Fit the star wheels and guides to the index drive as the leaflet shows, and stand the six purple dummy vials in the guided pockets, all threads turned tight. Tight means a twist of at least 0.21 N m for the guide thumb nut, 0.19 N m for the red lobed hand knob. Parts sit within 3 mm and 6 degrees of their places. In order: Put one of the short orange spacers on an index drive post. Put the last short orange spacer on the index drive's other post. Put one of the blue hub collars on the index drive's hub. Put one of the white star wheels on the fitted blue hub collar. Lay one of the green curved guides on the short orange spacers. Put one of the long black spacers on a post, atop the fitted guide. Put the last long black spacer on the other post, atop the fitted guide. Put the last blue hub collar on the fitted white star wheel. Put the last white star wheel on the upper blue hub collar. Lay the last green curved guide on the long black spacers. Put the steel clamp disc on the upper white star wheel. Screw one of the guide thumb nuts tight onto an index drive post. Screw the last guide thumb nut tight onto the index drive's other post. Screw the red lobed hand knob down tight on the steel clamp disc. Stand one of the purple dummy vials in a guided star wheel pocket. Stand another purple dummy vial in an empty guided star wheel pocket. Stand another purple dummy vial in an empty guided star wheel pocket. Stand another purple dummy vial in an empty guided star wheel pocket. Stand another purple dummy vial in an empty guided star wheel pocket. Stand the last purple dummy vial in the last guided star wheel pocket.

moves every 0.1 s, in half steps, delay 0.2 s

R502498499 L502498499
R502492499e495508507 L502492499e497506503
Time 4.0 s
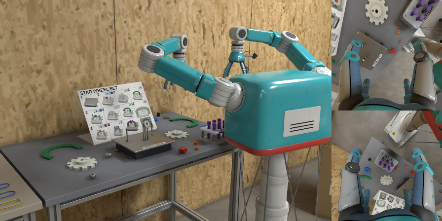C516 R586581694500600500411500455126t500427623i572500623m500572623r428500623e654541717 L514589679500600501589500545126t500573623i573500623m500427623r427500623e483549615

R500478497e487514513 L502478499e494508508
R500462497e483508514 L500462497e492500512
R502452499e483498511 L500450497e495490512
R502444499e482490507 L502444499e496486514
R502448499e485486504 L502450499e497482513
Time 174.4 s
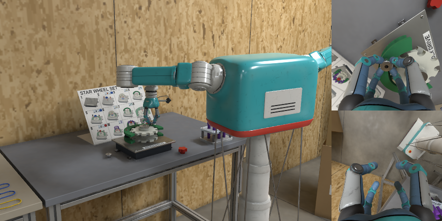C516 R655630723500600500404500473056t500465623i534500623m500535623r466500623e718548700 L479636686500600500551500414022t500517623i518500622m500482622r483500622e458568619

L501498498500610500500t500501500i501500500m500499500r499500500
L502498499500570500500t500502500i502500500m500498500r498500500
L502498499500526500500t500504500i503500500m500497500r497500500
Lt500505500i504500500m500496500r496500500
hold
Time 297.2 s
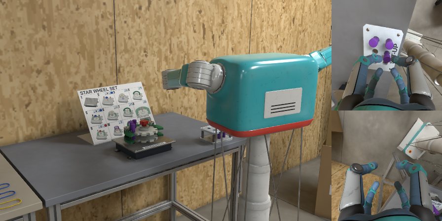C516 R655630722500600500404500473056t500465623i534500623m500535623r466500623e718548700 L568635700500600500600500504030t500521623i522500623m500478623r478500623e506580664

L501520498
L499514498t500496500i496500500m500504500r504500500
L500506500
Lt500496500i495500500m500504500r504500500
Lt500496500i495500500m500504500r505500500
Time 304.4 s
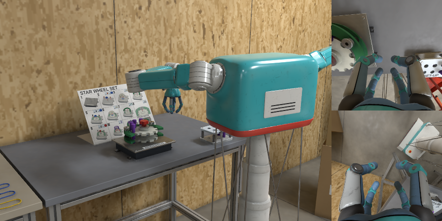C516 R655630722500600500404500473056t500465623i534500623m500535623r466500623e718548700 L515625696500600500519500598030t500522623i522500623m500479623r479500623e469576637

L601502529500498500500
L599500529
L599502529
L599502529
L599502529
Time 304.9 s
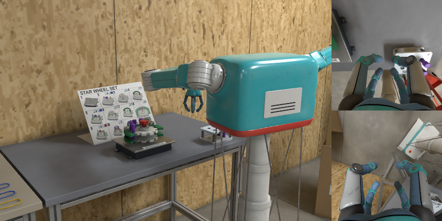C516 R655630723500600500404500473056t500465623i534500623m500535623r466500623e718548700 L539626704499600500518500598030t500522623i522500623m500479623r479500623e487578654

L599502529500498500500
L597504528
L590510525501498498500
L567516517
L533522508
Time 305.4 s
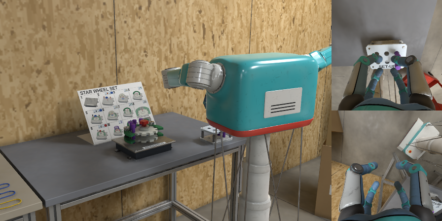C516 R655630723500600500404500473056t500465623i534500623m500535623r466500623e718548700 L567628713500600499517501599030t500522623i522500623m500479623r479500623e510577666

L509522502
L500514500
hold
L501498498
L501498498
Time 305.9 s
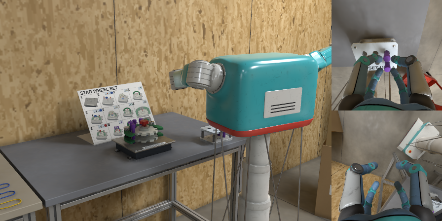C516 R655630723500600500404500473056t500465623i534500623m500535623r466500623e718548700 L570632713500600500517500599030t500522623i522500623m500479623r479500623e514579666

hold
hold
L502508499500494500500
L502518499501488502500
L499528498501490502500
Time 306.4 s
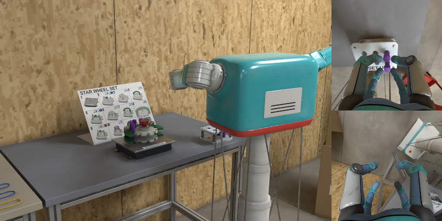C516 R655630723500600500404500473056t500465623i534500623m500535623r466500623e718548700 L570633713500600500515500599030t500522623i522500623m500479623r479500623e515580666

L499532498500496500500
L499526498
L502516499t500496500i496500500m500504500r503500500
L502508499i495500500r504500500
L501504498t500496500i495500500m500505500
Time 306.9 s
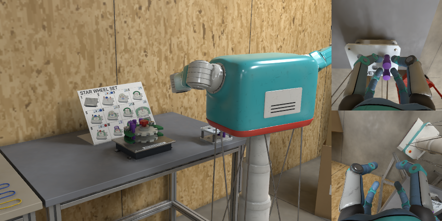C516 R655630723500600500404500473056t500465623i534500623m500535623r466500623e718548700 L570641714500600500511500599028t500521623i521500623m500479623r479500623e516584665

L499500498t500496500i495500500m500505500r504500500
Lt500496500i496500500m500504500r504500500
Lt500493497i489500495m500510495r510500495
Lt500485491i477500486m500522486r522500487
L499494498t500482489i474500482m500526482r526500483
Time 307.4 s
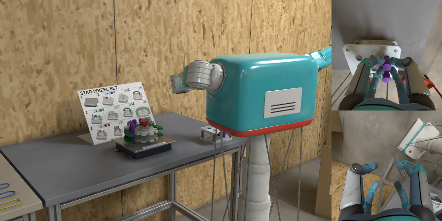C516 R655630723500600500404500473056t500465623i534500623m500535623r466500623e718548700 L570642713500600500511500599017t500515623i515500623m500485623r484500623e516584665

L499482498m500525484
L502466499t500482489i473500481m500527482r527500482
L502446499t500481488i473500480m500527481r527500481e497482505
L500430500
L498412501
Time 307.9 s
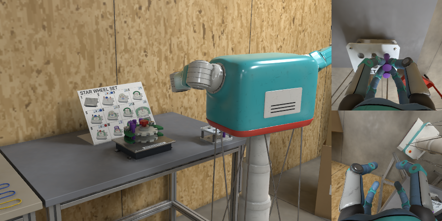C516 R655630723500600500404500473056t500465623i534500623m500535623r466500623e718548700 L570635713500600500511500599013t500514622i513500622m500487622r486500622e515581666

L493406496500498500500
L463428485500488500500
L429456476500480500500
L407476469498476501500
L402484466498474501500e409488460
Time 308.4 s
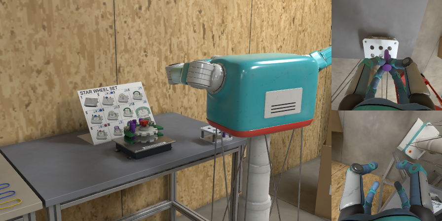C516 R655630723500600500404500473056t500465623i534500623m500535623r466500623e718548700 L562616711500600501503499600013t500513622i513500622m500487622r486500622e506572665

L404486466500472500500e409482454
L404488466500472500500
L404488466498474501500
L402486466498474501500
L402486466500474500500
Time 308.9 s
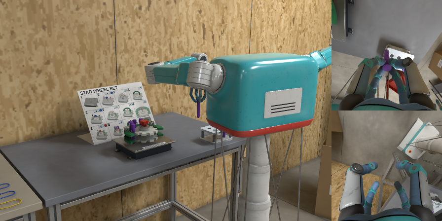C516 R655630722500600500404500473056t500465623i534500623m500535623r466500623e718548700 L535613702500600500477500597013t500513622i513500622m500487622r486500622e483570653

L404486466500472500500
L404488466498472501500
L404488466498474501500
L404486466501474502500
L404486466501474502500
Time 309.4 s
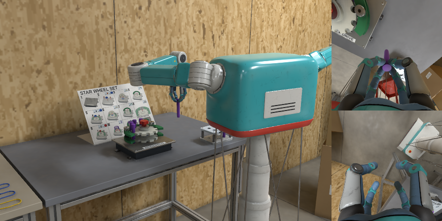C516 R655630723500600500404500473056t500465623i534500623m500535623r466500623e718548700 L508610693501600500453500588013t500513622i513500622m500487622r486500622e466568635

L402486466500474500500
L404488468500474500500
L409492469498474501500
L420498472498476501500
L450510483500486500500
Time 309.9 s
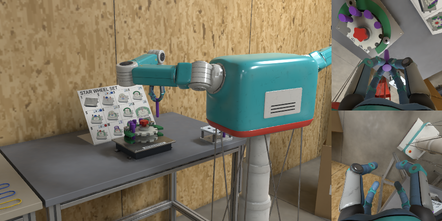C516 R655630722500600500404500473056t500465623i534500623m500535623r466500623e718548700 L482607684500600500433500574013t500513622i513500622m500487622r486500622e457565617

L481520491
L497516497501498502500
L500506500
L500500500
hold
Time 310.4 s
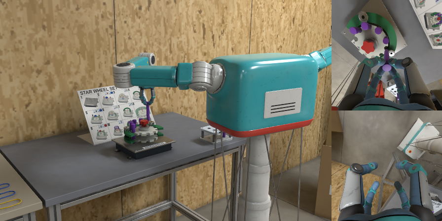C516 R655630722500600500404500473056t500465623i534500623m500535623r466500623e718548700 L475611682500600500428500569013t500513622i513500622m500487622r486500622e456566612

hold
hold
L505512495503500503500
L506526492503500505500
L505538495503500503500
L501548498
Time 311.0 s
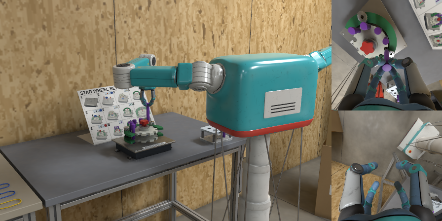C516 R655630722500600500404500473056t500465623i534500623m500535623r466500623e718548700 L476615681498600502428497569013t500513622i513500622m500487622r486500622e456567611

L501558498
L501562498
L501552498
L501536498t500485491i479500487m500521487r522500487
L502518499t500495497i492500496m500508496r508500496
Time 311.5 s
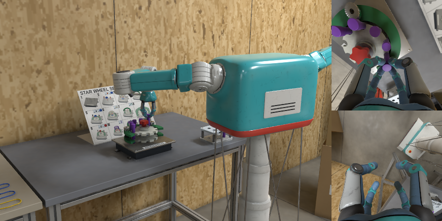C516 R655630722500600500404500473056t500465623i534500623m500535623r466500623e718548700 L476630681498600502428497569013t500513622i513500622m500487622r486500622e456574611

L500504500t500501500i501500500m500499500r499500500
Lt500502500i502500500m500498500r498500500
Lt500503500i502500500m500498500r498500500
hold
Lm500499500r499500500
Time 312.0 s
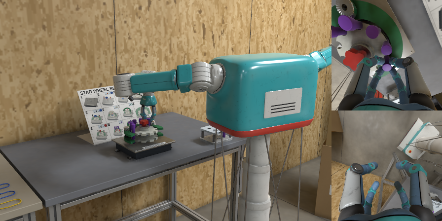C516 R655630722500600500404500473056t500465623i534500623m500535623r466500623e718548700 L476632681498600502428497569019t500516622i516500622m500484622r484500622e456575611

L501494498
L501478498i502500500m500499500r499500500
L506462500500502500500t500501501i503500501m500498501r498500501
L533454506500512500500t500502501i503500501m500497501
L562458514500522500500i503500501r498500501
L586476520498530501500
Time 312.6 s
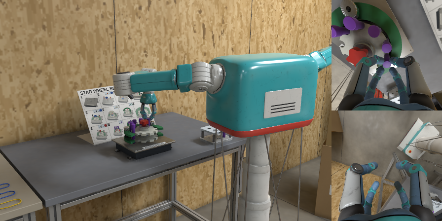C516 R655630722500600500404500473056t500465623i534500623m500535623r466500623e718548700 L477627681498600502429497570022t500518623i518500623m500482622r482500622e456573612

L602494524498536501500t500503500i503500500m500497500r497500500
L607500527498538499500
L606502525498538499500
L606504525500538500500
L606502525500538500500
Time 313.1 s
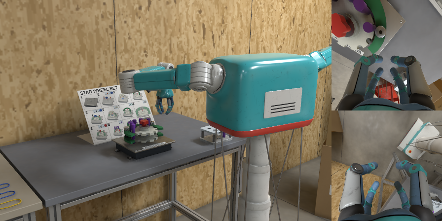C516 R655630722500600500404500473056t500465623i534500623m500535623r466500623e718548700 L502623688498600501454498589029t500522623i521500623m500479623r479500623e464575629

L606502525499536498500
L606502525499536498500
L606502525499538498500
L606502525500538500500
L606502525500538500500
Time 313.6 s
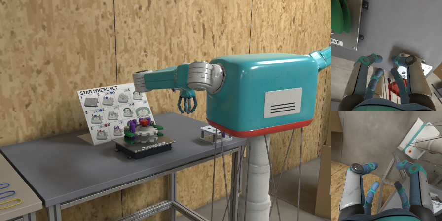C516 R655630722500600500404500473056t500465623i534500623m500535623r466500623e718548700 L531625695499600501488499599030t500522623i522500623m500478623r478500623e479578648

L606502525499538498500
L606502523499536498500
L604502524499536498500
L599506523499536498500
L588512520499532498500
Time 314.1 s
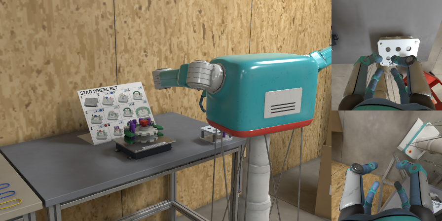C516 R655630723500600500404500473056t500465623i534500623m500535623r466500623e718548700 L560626702499600500523500597030t500522623i522500623m500478623r478500623e502577663

L555520512502520499500
L522526504
L504518501
L499508498
L501502498
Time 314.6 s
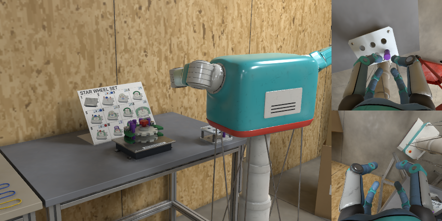C516 R655630722500600500404500473056t500465623i534500623m500535623r466500623e718548700 L575632706500600500542500591030t500522623i522500623m500478623r478500623e515578667

hold
hold
hold
L500508500500502500500
L500520500
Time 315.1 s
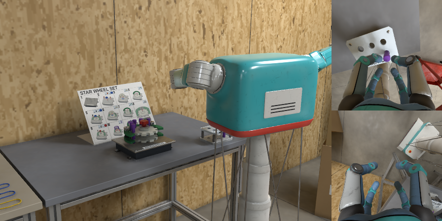C516 R655630722500600500404500473056t500465623i534500623m500535623r466500623e718548700 L575632706500600500541500591030t500522623i522500623m500478623r478500623e515579667

L502530499
L502532499
L501526498
L499516498t500496500i496500500m500504500r504500500
L499508498i495500500
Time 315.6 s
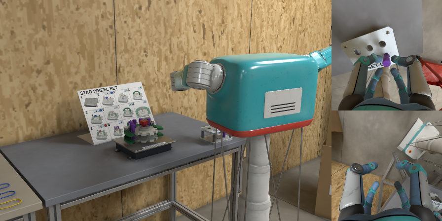C516 R655630723500600500404500473056t500465623i534500623m500535623r466500623e718548700 L576640706500600500542500591030t500522623i522500623m500478623r478500623e516582666

Lt500495500i495500500m500504500r505500500
L502500499t500495500i495500500m500505500r505500500
Lt500496500i496500500r505500500
Lt500493497i489500495m500511495r511500495
Lt500486492i478500487m500521487r521500487
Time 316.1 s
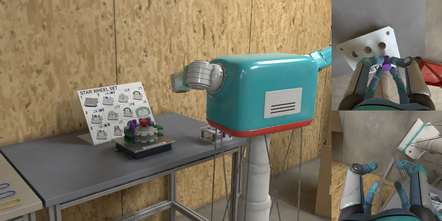C516 R655630722500600500404500473056t500465623i534500623m500535623r466500623e718548700 L576642706500600500542500591018t500515623i516500623m500484623r484500623e516583666

L499496498t500485491i477500485m500522486r522500486
L499482498
L500466500t500485490i476500484m500523485r523500485
L500448500t500484490i475500483m500524484r524500484
L499430498t500483490i474500483m500525484r525500483
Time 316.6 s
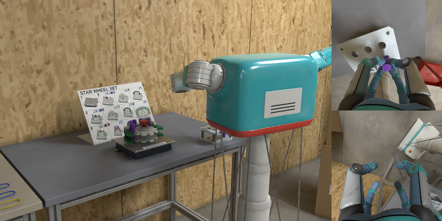C516 R655630723500600500404500473056t500465623i534500623m500535623r466500623e718548700 L576639706500600500542500591014t500513622i514500622m500486622r486500622e515582666

L499414498t500482489i473500481m500526482r527500482
L495406497m500527482r527500481
L466428489500494500500e465474495
L432456477500486500500m500526482
L409478471498482501500
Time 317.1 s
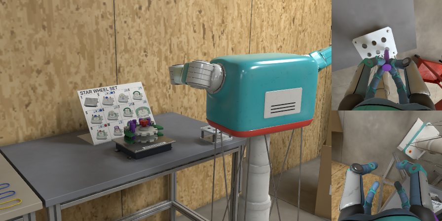C516 R655630723500600500404500473056t500465623i534500623m500535623r466500623e718548700 L574619706500600500542500591013t500513622i513500622m500486622r487500622e511571667

L403486470498482501500
L404490468500480500500
L406490467500480500500
L404490468498482501500
L404490468498482501500
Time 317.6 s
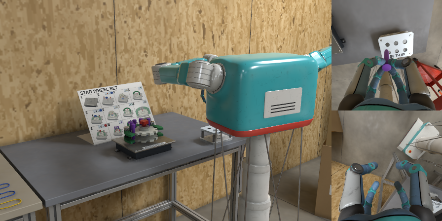C516 R655630723500600500404500473056t500465623i534500623m500535623r466500623e718548700 L547614697500600500524499597013t500513622i513500622m500486622r487500622e488571656

L404490468501482502500
L404490468501480502500
L404490468498480501500
L404490468498482501500
L404490468500482500500
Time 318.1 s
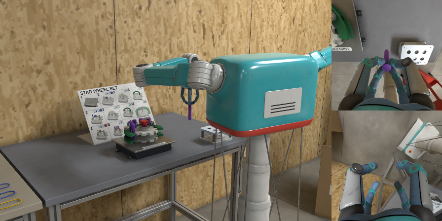C516 R655630722500600500404500473056t500465623i534500623m500535623r466500623e718548700 L523612689500600500508500600013t500513622i513500622m500486622r487500622e469570639

L404490468500482500500
L404490466500482500500
L404490468501482502500
L411494470499482502500
L422500473498484501500
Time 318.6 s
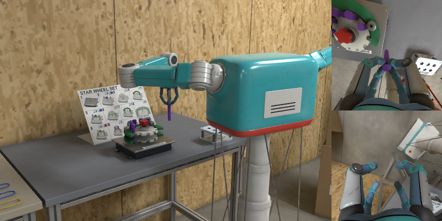C516 R655630722500600500404500473056t500465623i534500623m500535623r466500623e718548700 L497610681500600500490500600013t500513622i513500622m500486622r487500622e458567618

L452512484500490500500
L481520493
L498516499
L500506500
L501502498
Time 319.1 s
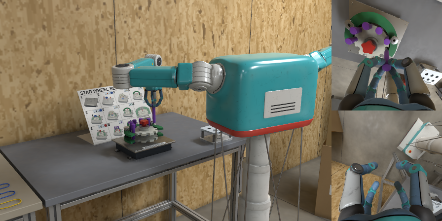C516 R655630722500600500404500473056t500465623i534500623m500535623r466500623e718548700 L483613676500600500481500598013t500513622i513500622m500486622r487500622e455567610

L501500498
hold
hold
L503510497502500501500
L505522497505500503500
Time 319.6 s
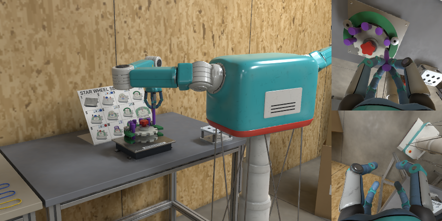C516 R655630722500600500404500473056t500465623i534500623m500535623r466500623e718548700 L483614676500600500481500598013t500513622i513500622m500486622r487500622e455567610

L505532497
L501538498
L502548499
L502554499
L501544498
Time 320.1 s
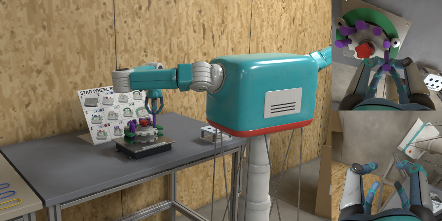C516 R655630722500600500404500473056t500465623i534500623m500535623r466500623e718548700 L484624676499600502481498598013t500513622i513500622m500486622r487500622e455572609

L499528498t500486492i479500487m500520488r521500487
L501514498t500495498i492500497m500507497r508500497
L501504498t500501500i501500500m500499500r499500500
Lt500502500i502500500m500498500r498500500
Lt500503499i503500499m500498499r497500499
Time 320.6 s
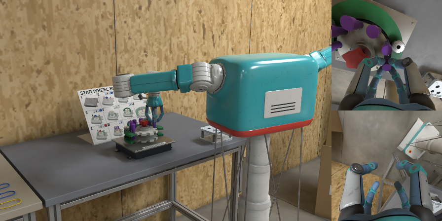C516 R655630722500600500404500473056t500465623i534500623m500535623r466500623e718548700 L484632676499600502481498598016t500514622i514500623m500485622r485500623e456576608

L500498500m500498500
L500498500t500501500m500499500r499500500
Lt500501501i502500501r498500501
L500492500t500502501i502500501m500498501r498500501
L499476498t500502501i502500501r498500501
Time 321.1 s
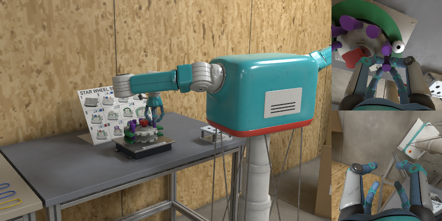C516 R655630722500600500404500473056t500465623i534500623m500535623r466500623e718548700 L484632676499600502481498598021t500517622i518500622m500483622r482500622e456576608

L504460491t500508501i507500501m500492501r493500501
L515450471500506500500t500515501i515500501m500485501r485500501
L525452448500514500500t500521500i522500500m500478500r478500500
L534468425498520499500
L541484412498522499500m500489500
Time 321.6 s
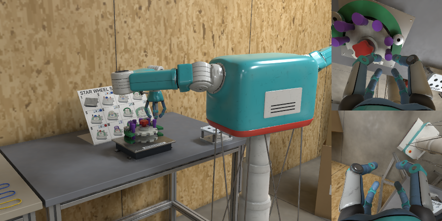C516 R655630723500600500404500473056t500465623i534500623m500535623r466500623e718548700 L486623670498600502486497599049t500532624i531500624m500469623r469500624e454570604

L541488414498522499500t500504500
L535490424498520499500
L526492443498514499500
L517494464498508499500
L508496483
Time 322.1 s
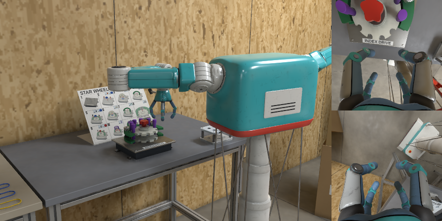C516 R655630722500600500404500473056t500465623i534500623m500535623r466500623e718548700 L496620649499600500505500600070t500542623i542500623m500459623r458500623e453565591

hold
hold
hold
hold
hold
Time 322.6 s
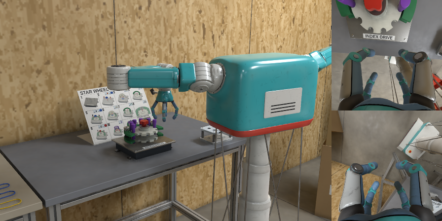C516 R655630722500600500404500473056t500465623i534500623m500535623r466500623e718548700 L497620647500600500506500600070t500542623i542500623m500459623r458500623e453564590

hold
hold
hold
hold
hold
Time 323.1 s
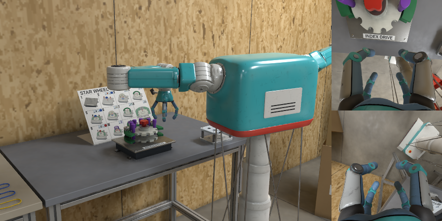C516 R655630722500600500404500473056t500465623i534500623m500535623r466500623e718548700 L497620647500600500506500600070t500542623i542500623m500459623r458500623e453564590

done
